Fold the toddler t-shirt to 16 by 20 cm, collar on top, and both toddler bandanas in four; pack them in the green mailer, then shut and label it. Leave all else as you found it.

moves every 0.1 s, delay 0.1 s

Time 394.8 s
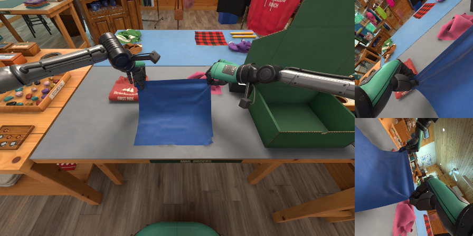C549 R538587376487581558412463531000t514543624i519552626m504550626r487547622l472549609e613536276 L468590374501600500493500400000t516457625i523449626m504452625r488453622l472451609e406537288 E500543

hold
hold
R501500500
hold
hold
R500498496 L499500496501499500500
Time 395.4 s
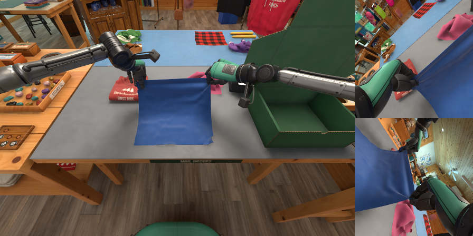C549 R538587376486580558413462531000t514543624i519552626m504550626r487547622l472549609e613536276 L468591375501600500493500400000t516457625i523449626m504452625r488453622l472451609e406537288 E500543

R500497491500500499500e504488497 L499499491502499500500
R501495486e505483496 L499498487503499501500
R501495483499500499500 L499498485504499500500
R501496481 L500497483505499500500
R500497480499500499500 L500499481505499500500
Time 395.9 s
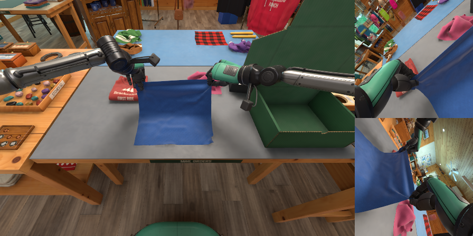C549 R538586369487581558412464532000t514543624i519552626m504550626r487547622l472549609e616529274 L468589368500600507495507400000t516457625i523449626m504452625r488453622l472451609e401537285 E500543

R500498479e509494488 L500499480505498500500
R500498477499500498500e510503486 L499500479505498500500
R501500476499500498500e512508483 L500500478506499500500
R500501475e511507484 L500502476506499500500
R500504474499499499500e510507483 L499504476506498500500e489502488
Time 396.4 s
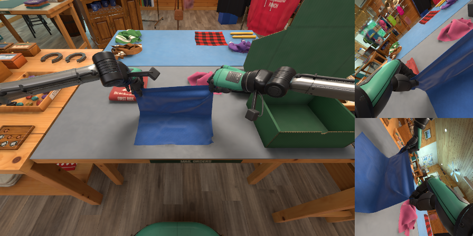C549 R538585358489581557411466531000t514543624i519552626m504550626r487547622l472549609e621529267 L468589357500598517497517402000t516457625i523449626m504452625r488453622l472451609e395538279 E500543

R500506473499498498500e510506483 L499507475505498500500
R500508473e509506483 L500508476506499500500
R500512473499498498500 L500512475506499500500
R500512475 L500511477506499500500
R501514476499498498500 L500513478505499500500
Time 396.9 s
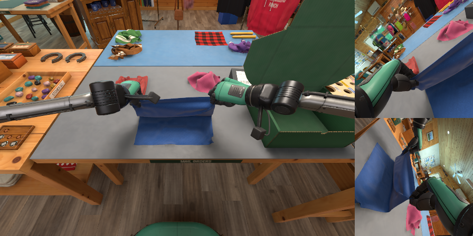C549 R538590346490582556410469529000t514543624i519552626m504550626r487547622l472549609e625533260 L468594347500596527500527404000t516457625i523449626m504452625r488453622l472451609e391542273 E500543

R501517477499498498500 L499514479505499500500
R500518479499498498500 L500516480506499500500
R500520481 L500517482506500500500
R501521485500499498500 L500518484505500500500
R500521488500498498500 L500518487504500500500
